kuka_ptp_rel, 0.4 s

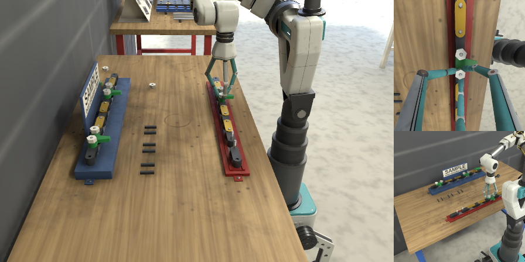R joints 122 20 -105 126 -72 71 129, 298 29 64, -2 1 -100, -87 49 2, 19, tips 0 -14 198, 17 4 199, -11 12 199. Torso joints 272. Base. Camera 486 1226 666, -7 -84 -53, -100 7 3

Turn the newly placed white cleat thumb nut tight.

PTP_REL {A1 -1.24, A2 -0.08, A3 1.26, A4 -0.48, A5 -0.65, A6 1.11, A7 -8.08}
GRIP(3.8)
SET_index({index_x -2.1, index_y 2.9, index_z -0.5})
SET_middle({middle_x -1.9, middle_y -2.6, middle_z -0.1})
